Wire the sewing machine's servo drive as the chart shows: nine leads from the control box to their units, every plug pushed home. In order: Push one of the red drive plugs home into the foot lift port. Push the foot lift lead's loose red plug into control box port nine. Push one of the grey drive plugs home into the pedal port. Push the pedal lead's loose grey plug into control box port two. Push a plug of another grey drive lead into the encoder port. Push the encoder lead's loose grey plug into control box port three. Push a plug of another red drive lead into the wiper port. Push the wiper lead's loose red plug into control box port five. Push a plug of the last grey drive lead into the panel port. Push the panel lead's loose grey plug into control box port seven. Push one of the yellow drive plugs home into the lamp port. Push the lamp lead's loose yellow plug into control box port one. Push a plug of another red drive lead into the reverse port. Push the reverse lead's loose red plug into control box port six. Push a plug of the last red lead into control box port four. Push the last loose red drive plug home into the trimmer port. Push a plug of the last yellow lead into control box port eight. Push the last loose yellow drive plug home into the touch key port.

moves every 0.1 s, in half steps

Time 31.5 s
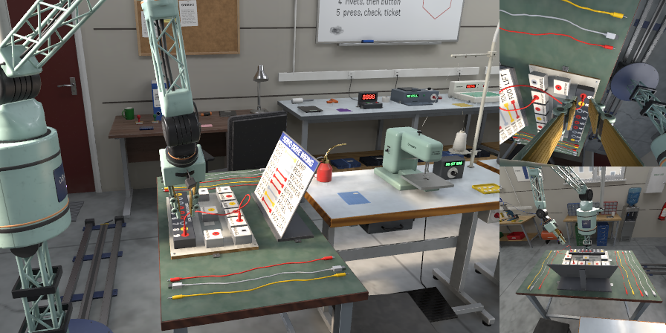C519 R446641553492591542405506471031e429452528

R531444518475476487500
R541468554473474486500
R547486579475474486500
R548498595477474485500
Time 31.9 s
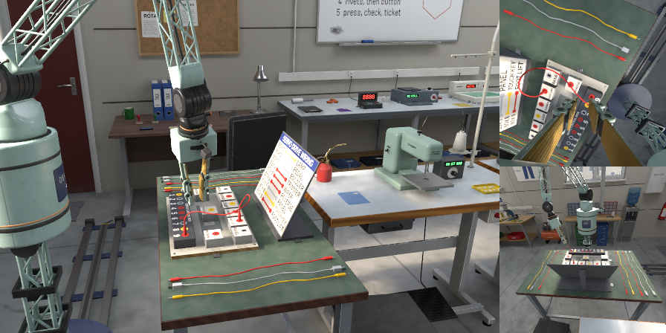C519 R453635563496597526411508455031e426439550

R544504601479476485500
R542504604481478485500
R542506604485480483500
R541506606487480483500
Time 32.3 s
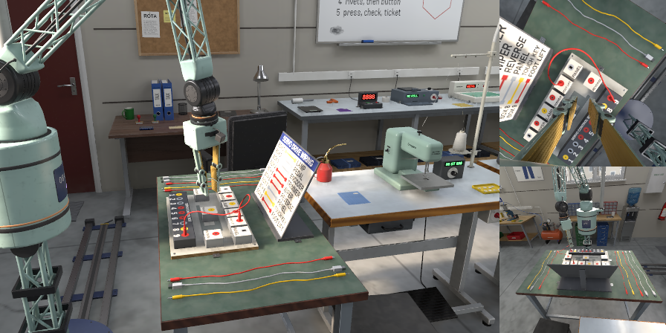C519 R463636585503599511421509439031e430438577

R538506604487482483500
R539506606487482483500
R539506606489482483500
R541504608489482483500
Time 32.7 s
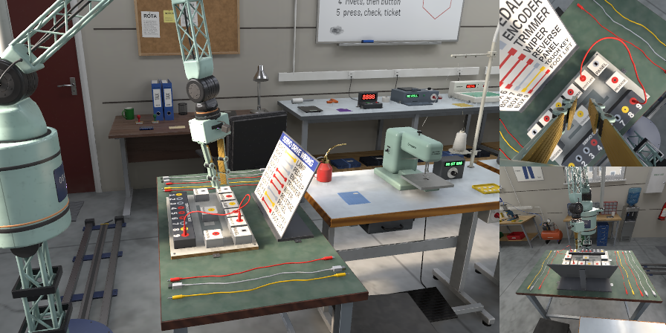C519 R471639610515599501433511426031e431440601

R543504610491482483500
R541506612491482483500
R539510610493482480500
R537512612493482480500
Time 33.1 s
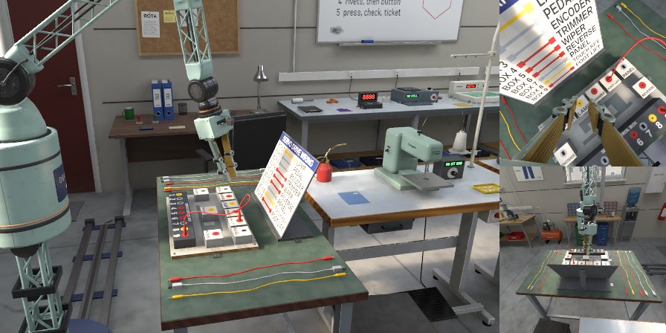C519 R478642633528596497446513417031e429445624

R537514612493482478500
R535514610493482478500
R531516608495480478500
R531518608495480478500
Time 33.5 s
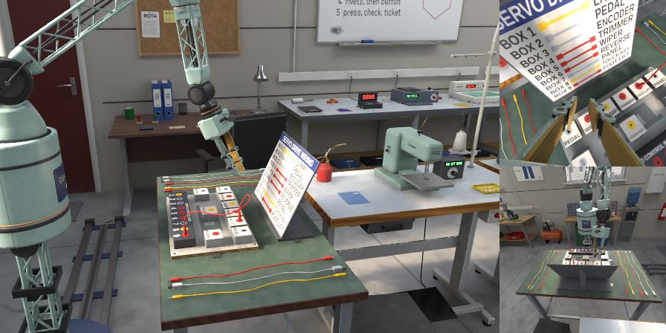C519 R485645657541591496460514410031e426452645

R531520608495482478500
R531520608495482478500
R528522604495480478500
R528522604495480476500
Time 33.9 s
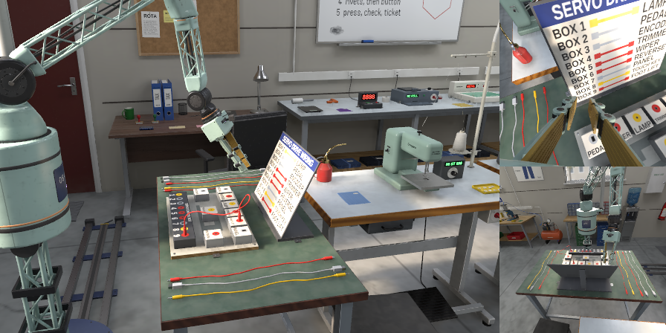C519 R491649680554584497474514404031e423462664

R529522606495480476500
R529524606497480478500
R528526604497482478500
R530528602495482476500
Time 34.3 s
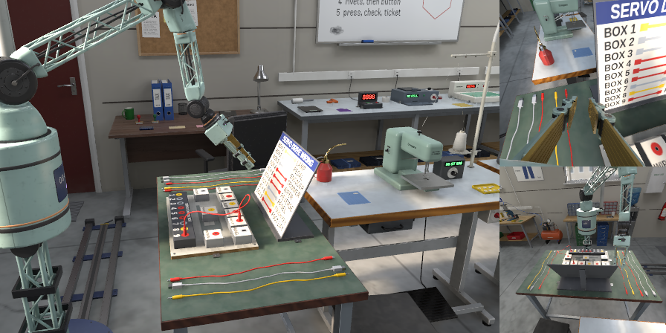C519 R497654703566575502489512401031e419475680

R530528604495480476500
R530528602495480476500
R530530600497480476500
R530534600497480478500
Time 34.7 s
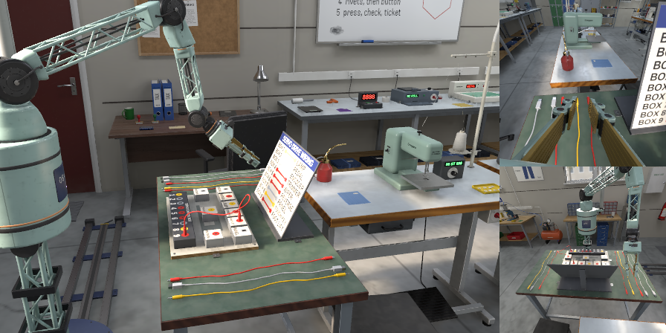C519 R503660726576564508504507400031e415491693

R532536598495480478500
R532540600495480478500
R531544588497480480500
R530550570499482482500
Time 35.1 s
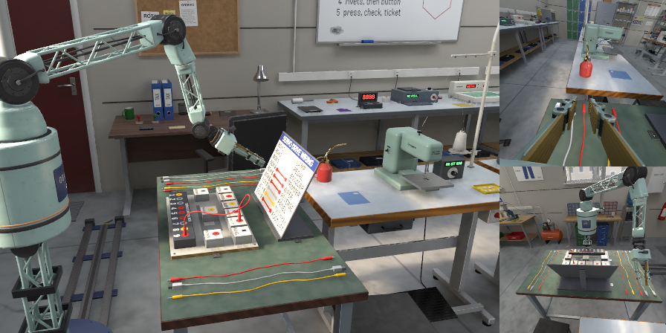C519 R510669747583554515517501401031e413510703

R525546545499488488500
R517538521500492492500
R510524503
R506512496
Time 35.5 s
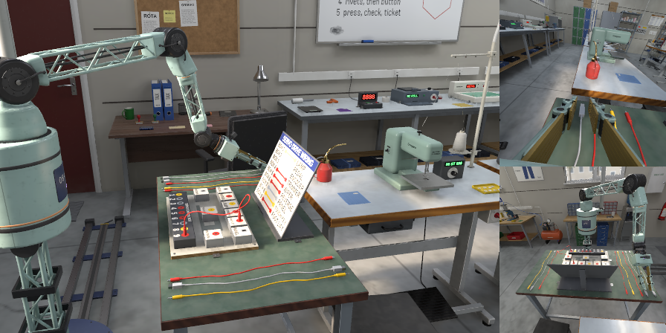C519 R513675752585550518521499402031e413523705

hold
R502502498
hold
hold
hold
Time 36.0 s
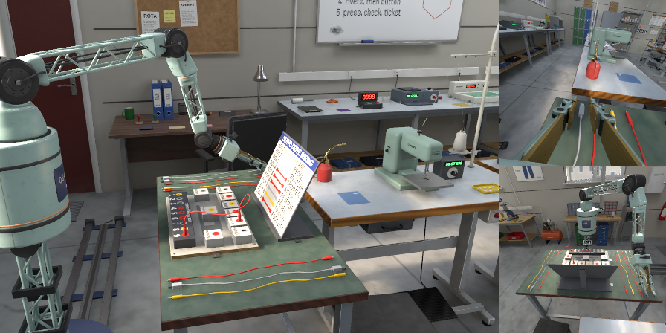C519 R513676751585550519522500402031e414523705

R504510500502500500493
R506520500
R506530500500500502500
R504528502
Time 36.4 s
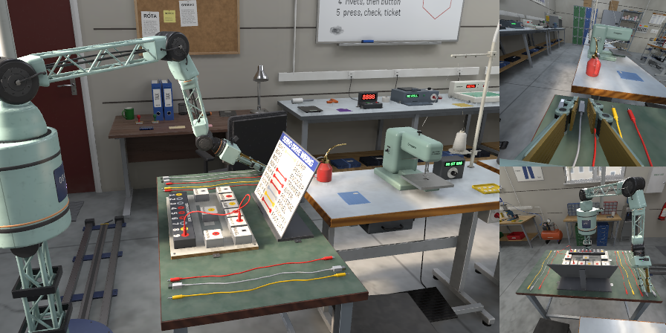C519 R514679751585550519521500402024e415527704

R500522500
R498514500
hold
hold
R500504500500500500490
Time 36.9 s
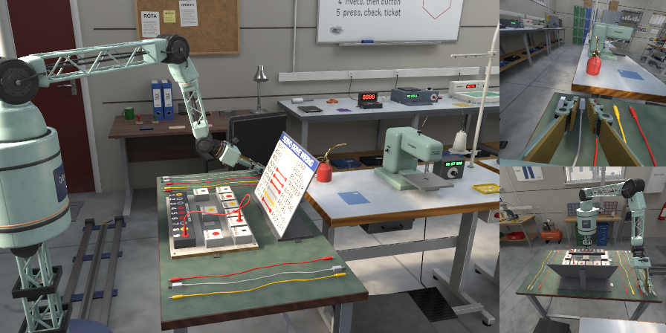C519 R514682751585550519521500402024e415529705

R500504500500500500490
R500504500500500502490
R500504500500500502481
hold
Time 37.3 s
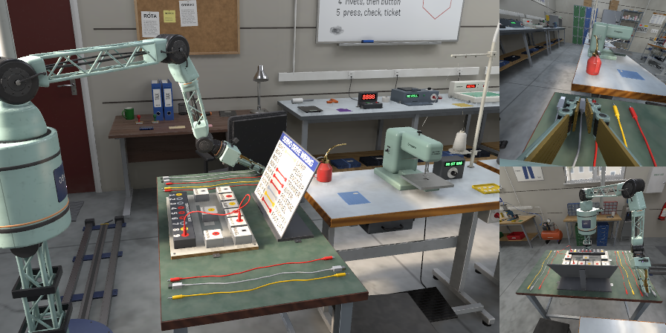C519 R514682751584550519521500402015e415529705

hold
hold
hold
R500486498502500502500
R498466492504502504500
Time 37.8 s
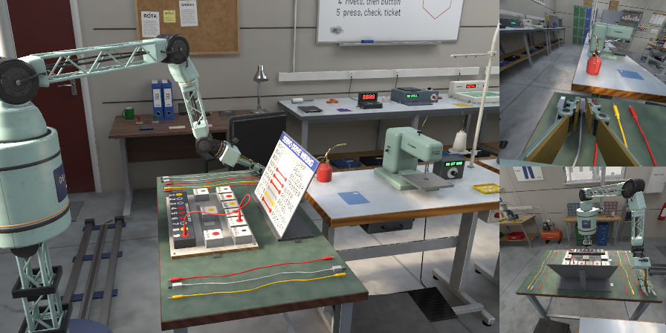C519 R514681751585550519521501402014e415529704

R488442475507510514500
R481432459511518521500
R475438447514522527500
R470450444514522529500
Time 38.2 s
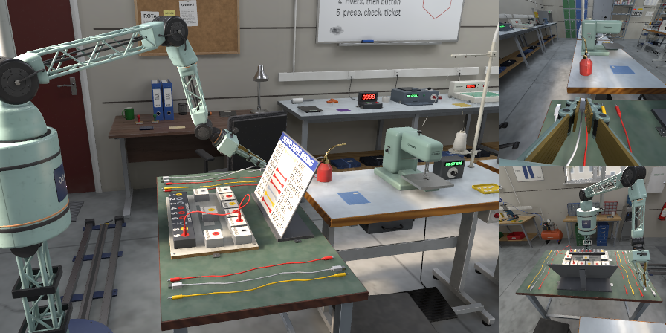C519 R511670745581557516513510401014e415509700

R468460442514524529500
R468466444514524531500
R469474446514524531500
R469478446516524529500
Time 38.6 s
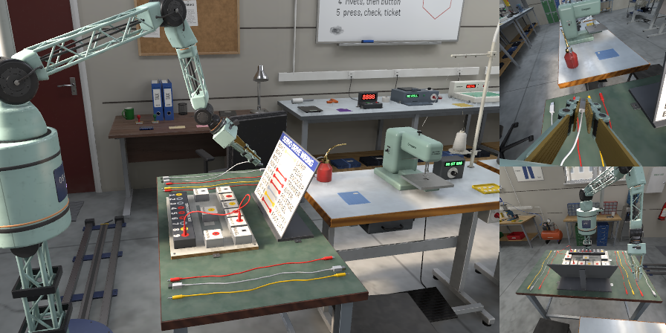C519 R504661732569572511491523403014e416490692

R469480446516524529500
R471484448514524529500
R473486448514526531500
R473488448516526529500
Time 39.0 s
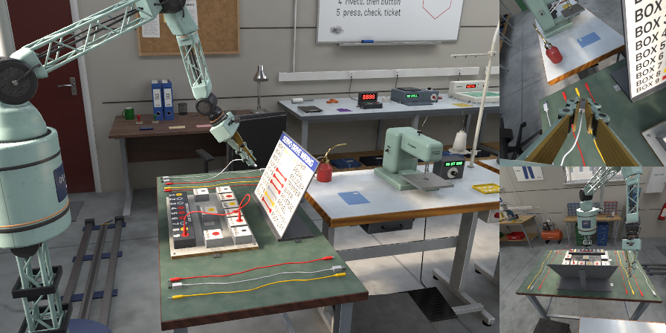C519 R497657721555583509469531410014e418478683

R473490448516524529500
R475490447516522529500
R472492444516522531500
R472490444518522531500
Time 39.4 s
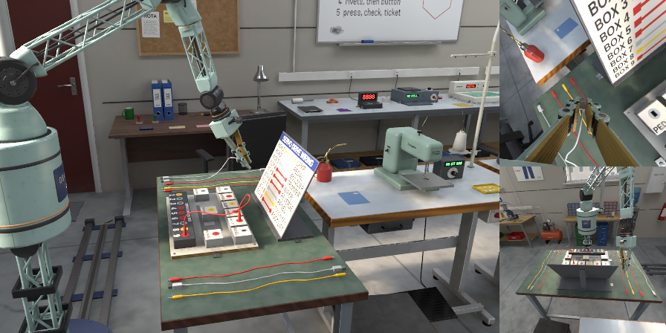C519 R492655710540591511448533421014e421470672

R472492442518520533500
R472494440518518533500
R472494440520518533500
R470496440520520531500
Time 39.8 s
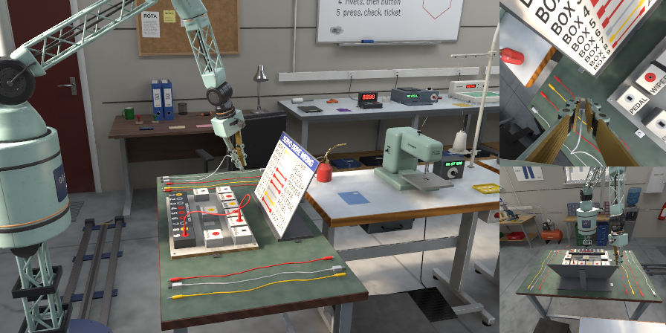C519 R486653698522596519431529434014e428464657

R472498442520520531500
R475500445520520529500
R473502446518522529500
R477502449518524527500
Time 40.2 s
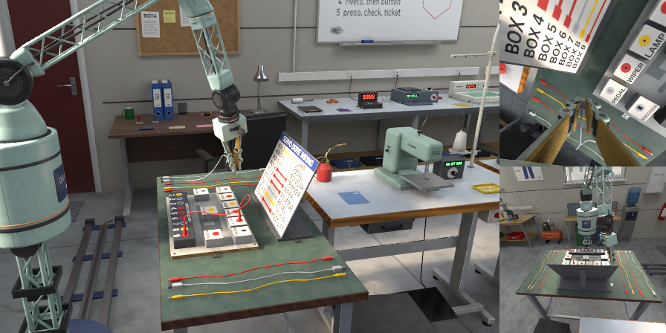C519 R481653686507595530416522450014e435463642

R477504449518524529500
R477508449518524527500
R477514451518522527500
R477522453518522527500
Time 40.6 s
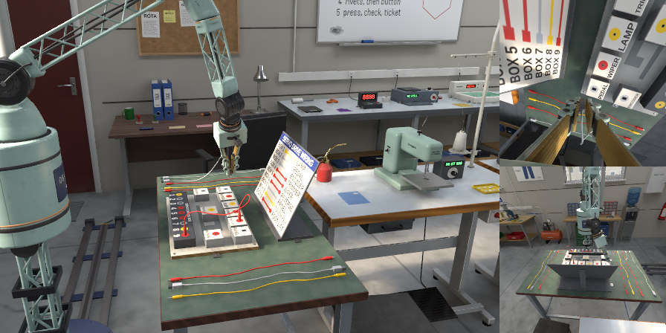C519 R475654675496591541406510468014e442466628

R484534461515518523500
R488538473511512515500
R493534486506506508500
R498522494
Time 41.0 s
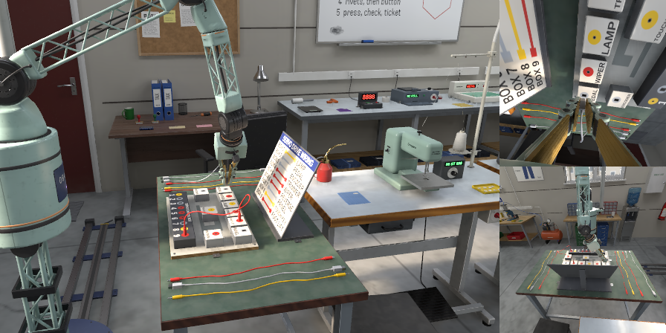C519 R473661669489586549402500478014e450475619

R498512500
hold
hold
hold
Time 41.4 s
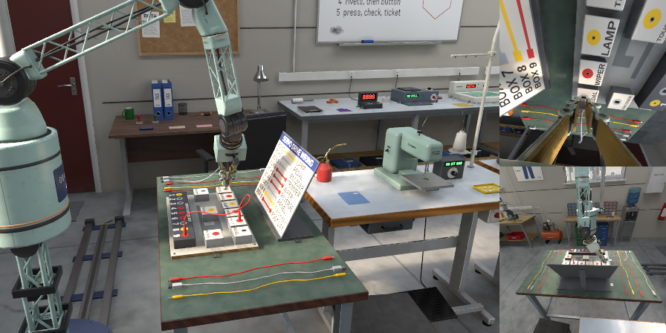C519 R472663669489586549402500479014e450476620

hold
hold
R498504500500500502500
R498510500500500504500
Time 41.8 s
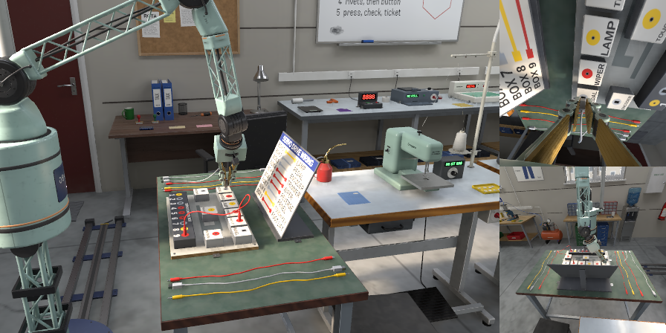C519 R472663669488586549402499478014e451477620

R498512500
R500510500
R500510500
R500514500
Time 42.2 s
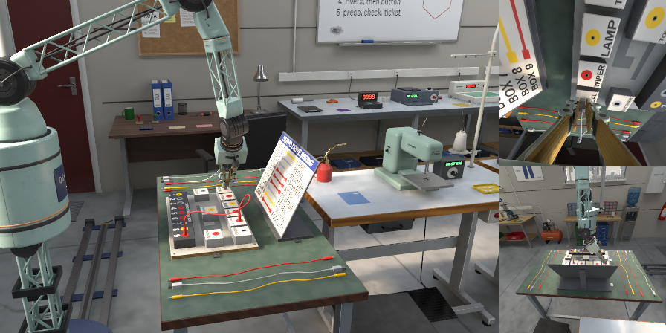C519 R472666669488586550402498478014e452479620

R500516500
R500518500
R500518500
R500522500
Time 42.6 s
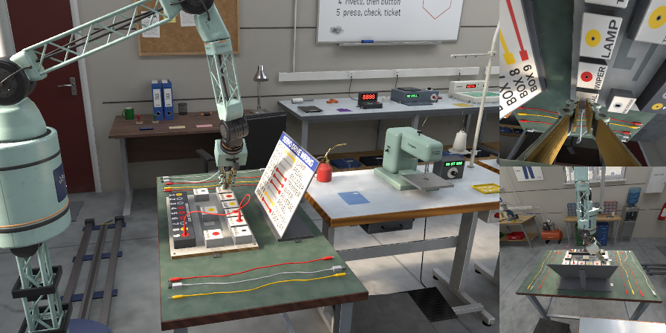C519 R472667669487585551402498478014e453481619

R500522500
hold
R500506500
R500498500
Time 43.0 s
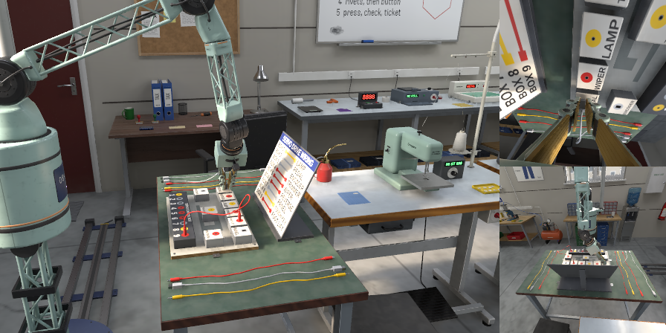C519 R472668669487586550402498478014e453482619

R500496500
hold
hold
R500496498500498500510
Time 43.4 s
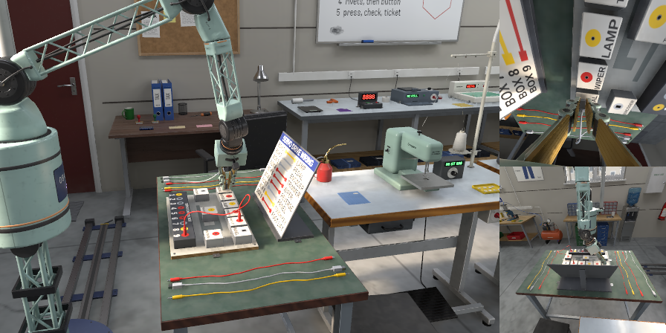C519 R472668669488586549402498478014e452481620

R500496498500498500509
hold
hold
R500500500
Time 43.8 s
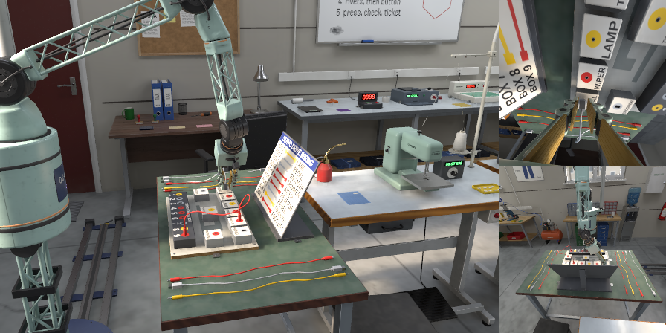C519 R472667669487586549402498478023e452481620

R500494498
R503478488
R508452473
R510428459498504500508
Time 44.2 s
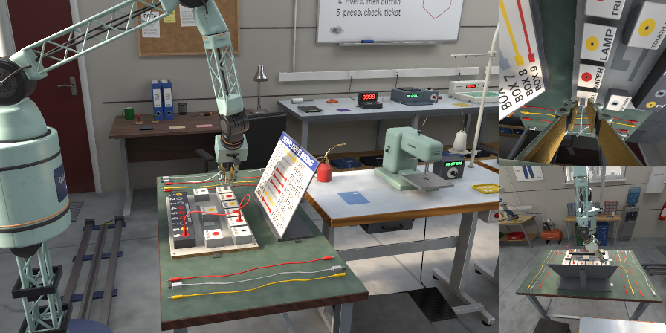C519 R473662666488586549402499478023e451476617

R509414451494510496500
R501424458490516495500
R488444473484524493500
R471466490478530495500
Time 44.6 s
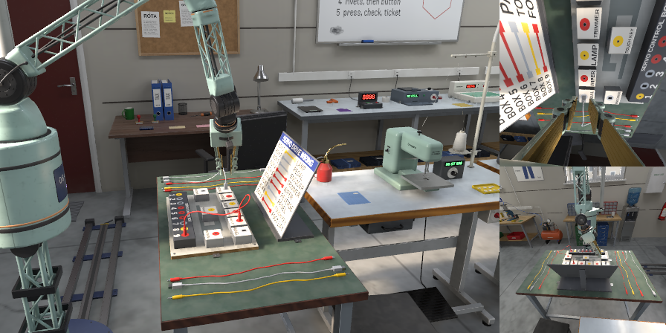C519 R473645657500590543400503494031e442458613

R456480503476532495500
R446490509476530497500
R443500514476528499500
R443504516476526501500
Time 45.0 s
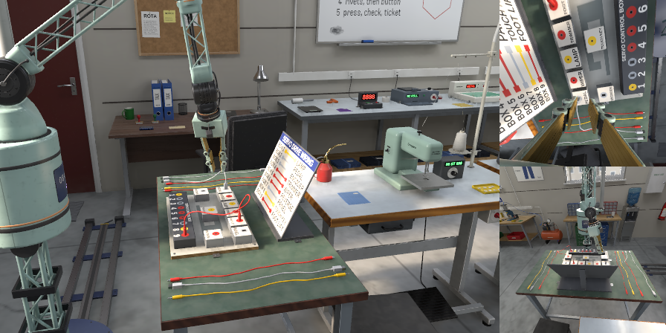C519 R464643659509595529401505513031e431448626

R445506519478522501500
R453508523480520501500
R451510525480520503500
R446512531480522505500
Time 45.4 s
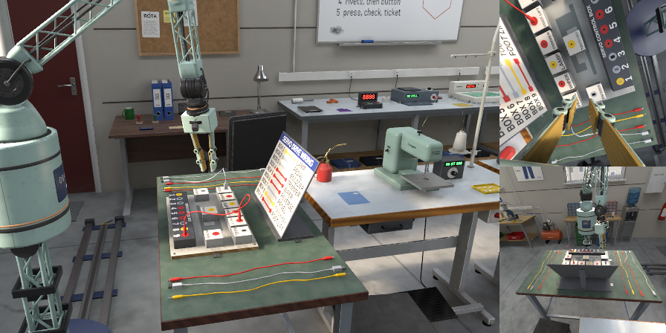C519 R452644664511599512405507530031e423445641

R444514537478524507500
R450514535480522507500
R458514529485518509500
R463512524489514509500
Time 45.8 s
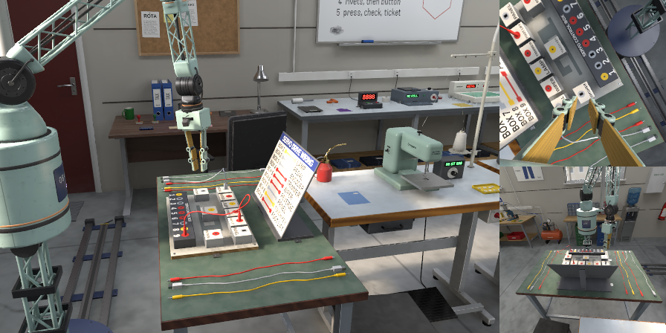C519 R443647671507600498410507544031e415447657

R462512528489516511500
R454514539485522515500
R453514547481524519500
R451514555481526523500
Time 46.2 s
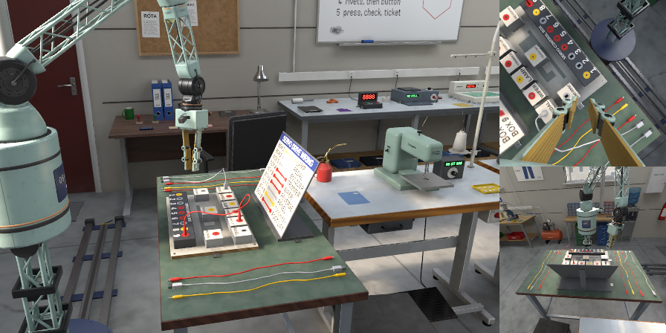C519 R435649678497599487417504555031e411452668

R453514557484526525500
R459514555486526525500
R461516554486526527500
R463516556488524527500
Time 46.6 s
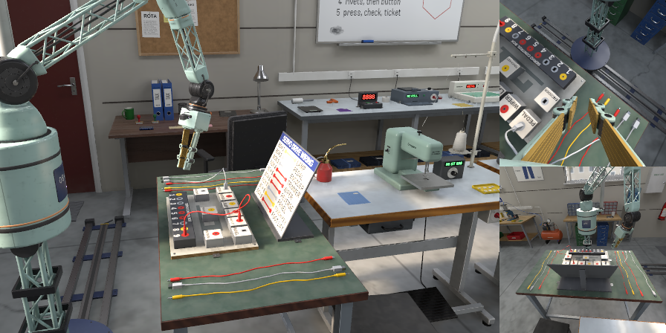C519 R424652692474593476430499572031e411463679

R467516554488524529500
R469518552488526529500
R471522550488526527500
R471524550488526527500
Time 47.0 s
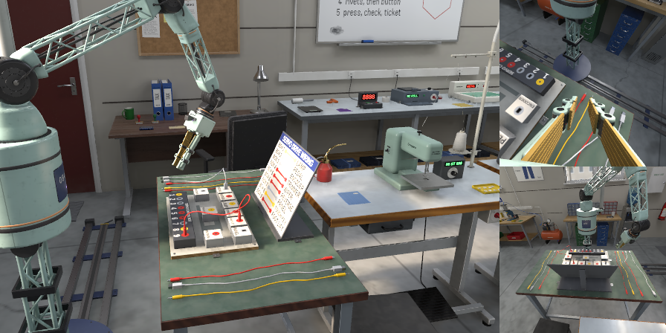C519 R416656704452583473445496583031e415480687

R473524550488526529500
R475526550488526529500
R473528548490526529500
R471532546490526527500
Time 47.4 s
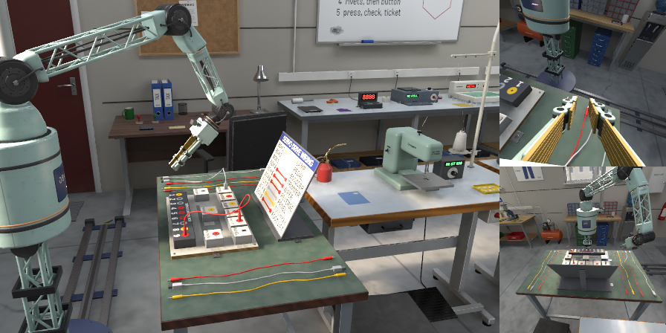C519 R410661715432569475462496592031e420501692

R473536544488528527500
R471542544488528529500
R470548538490526527500
R474552526491520519500
